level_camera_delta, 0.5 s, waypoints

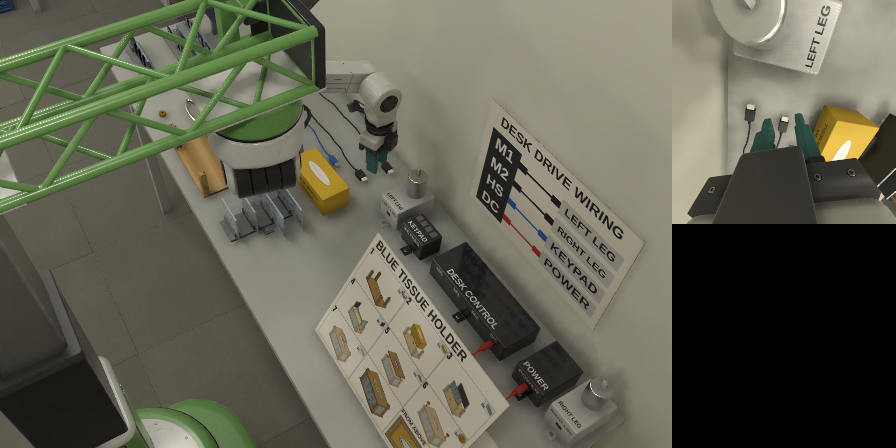R 106 1270 1192, 0 100 0, -59 0 -81, 31. Base. Camera 1370, 0 79 62, 100 0 0

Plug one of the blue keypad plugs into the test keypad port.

R500500500 B519516500
